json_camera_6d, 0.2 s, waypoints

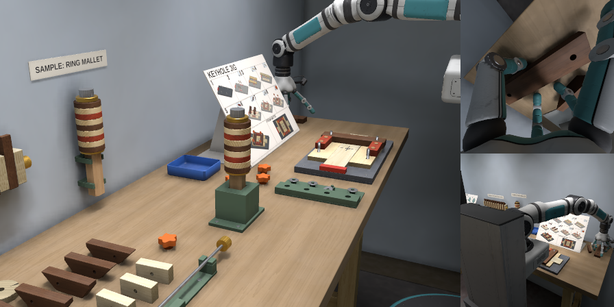R 199 -154 1838, 1 95 32, -47 28 -83, 66, tips 0 -42 146, 113 -36 129, 24 33 146, -24 33 146, -110 -36 132. Base. Camera 1309, -1 -95 -32
{"arm": {"position": [0.199, -0.154, 1.838], "rotation": [0.881, 0.145, -0.451, -0.473, 0.283, -0.834], "gripper": 0.066, "thumb": [0.000, -0.042, 0.146], "index": [0.113, -0.036, 0.129], "middle": [0.024, 0.033, 0.146], "ring": [-0.024, 0.033, 0.146], "little": [-0.110, -0.036, 0.132]}, "base": [0.000, 0.000, 0.000]}

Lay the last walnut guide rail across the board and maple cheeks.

{"arm": {"position": [0.199, -0.147, 1.840], "rotation": [0.881, 0.147, -0.451, -0.474, 0.284, -0.834], "gripper": 0.067, "thumb": [0.000, -0.042, 0.146], "index": [0.112, -0.037, 0.129], "middle": [0.024, 0.033, 0.146], "ring": [-0.025, 0.034, 0.146], "little": [-0.114, -0.037, 0.128]}, "base": [0.000, 0.000, 0.000]}
